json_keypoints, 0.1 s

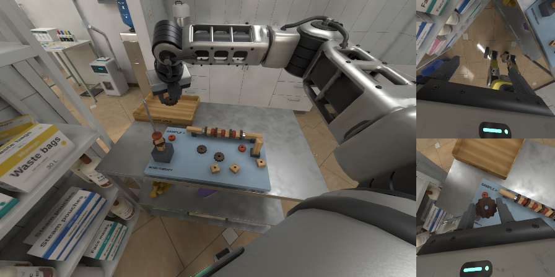R 557 -107 295, 53 2 -85, 4 -100 1, 46. L 299 271 421, 0 0 -100, 0 -100 0, 110. Head -26 47. Camera 112 -35 545, 62 -30 -73, -44 -90 0
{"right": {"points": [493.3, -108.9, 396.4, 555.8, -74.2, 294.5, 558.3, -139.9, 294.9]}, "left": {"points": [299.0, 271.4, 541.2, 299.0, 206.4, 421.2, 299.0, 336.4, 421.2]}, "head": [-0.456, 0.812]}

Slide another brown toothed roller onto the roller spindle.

{"right": {"points": [493.2, -91.7, 439.4, 555.6, -62.0, 337.5, 558.1, -116.6, 337.8]}, "left": {"points": [298.9, 271.2, 541.3, 298.9, 206.3, 421.3, 298.9, 336.3, 421.3]}}
